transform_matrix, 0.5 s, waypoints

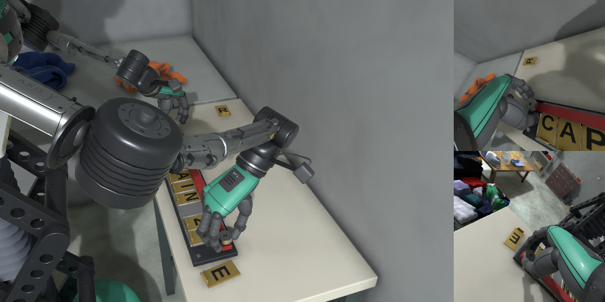R 400 -229 38, -1 -1 -100, -97 -25 2, 24, tips 17 34 122, 24 73 126, 7 73 126, -10 40 66, -21 39 60. L 395 201 40, 1 1 -100, -77 -64 -2, 37, tips 15 -21 124, 24 -73 126, 6 -72 125, -10 -40 66, -21 -39 59. Camera 228 -741 608, 26 78 -57, 95 -32 0
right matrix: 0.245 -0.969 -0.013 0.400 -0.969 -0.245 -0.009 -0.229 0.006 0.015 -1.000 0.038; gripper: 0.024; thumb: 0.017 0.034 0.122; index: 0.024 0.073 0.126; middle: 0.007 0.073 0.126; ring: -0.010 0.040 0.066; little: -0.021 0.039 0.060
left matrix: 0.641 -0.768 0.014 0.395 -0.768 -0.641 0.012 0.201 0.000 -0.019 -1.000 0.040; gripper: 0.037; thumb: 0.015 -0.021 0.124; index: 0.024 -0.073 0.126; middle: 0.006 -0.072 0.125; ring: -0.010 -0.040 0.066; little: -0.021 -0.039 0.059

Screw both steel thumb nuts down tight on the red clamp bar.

right matrix: 0.253 -0.967 -0.016 0.396 -0.967 -0.253 -0.006 -0.223 0.001 0.017 -1.000 0.040; gripper: 0.022; thumb: 0.015 0.026 0.124; index: 0.024 0.060 0.125; middle: 0.007 0.063 0.125; ring: -0.010 0.040 0.065; little: -0.021 0.039 0.059
left matrix: 0.640 -0.768 0.015 0.394 -0.768 -0.640 0.011 0.202 0.001 -0.018 -1.000 0.040; gripper: 0.022; thumb: 0.015 -0.028 0.124; index: 0.024 -0.064 0.125; middle: 0.006 -0.064 0.125
